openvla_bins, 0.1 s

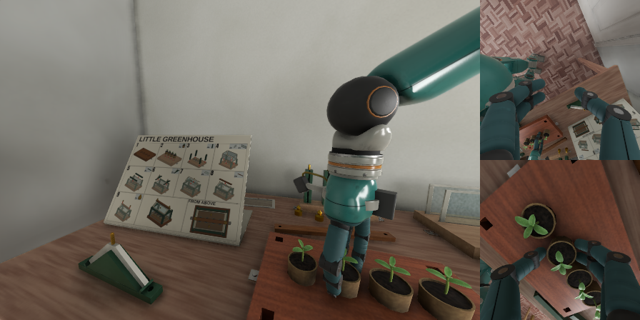R 150 165 238, -1 99 14, 74 -9 66, 45, tips 0 -31 145, 12 30 147, -12 30 146. L -314 -64 -4, 0 99 13, -60 -11 79, 45, tips 0 32 146, 12 -31 147, -12 -31 147. Base. Head -22 8. Camera 248, 0 -99 -14

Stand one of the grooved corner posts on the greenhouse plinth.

128 124 127 128 128 128 91 128 128 128 128 128 128 128 128 128 128 128 128 128 128 128 92 128 128 128 128 128 128 128 128 128 128 128 128 128 128
